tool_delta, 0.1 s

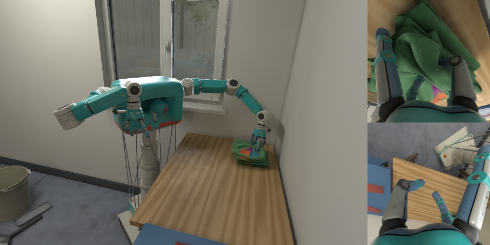R -216 441 938, 0 100 0, 68 0 74, 26, tips 0 -20 123, 96 0 108, 0 20 123, -96 0 108. L 507 685 1287, -9 99 -9, 96 6 -28, 11, tips 0 18 118, 87 0 116, 0 -6 113, -86 0 117. Base. Camera 1560, 1 38 93, 100 -3 0

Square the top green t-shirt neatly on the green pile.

R500500500500500500501t500499500i501500500m500500500r500500500 L500495501501500500489t500485494i496500503m500515493r502500501
